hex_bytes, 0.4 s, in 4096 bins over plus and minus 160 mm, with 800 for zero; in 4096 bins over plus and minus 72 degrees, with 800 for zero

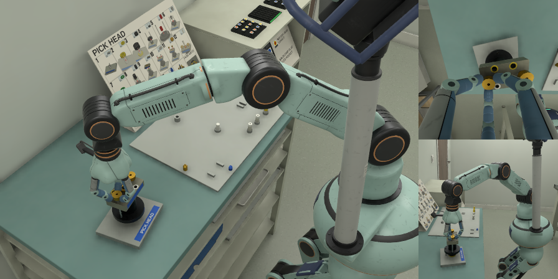R -220 882 700, 0 100 1, 89 0 46, 22, tips 0 -19 147, 18 8 147, -16 9 146. Base. Camera 1041, 1 70 71, 100 -1 0

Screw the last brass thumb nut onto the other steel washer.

7FC8007F38078013FCD0980080080081280C8037F9810803800800800
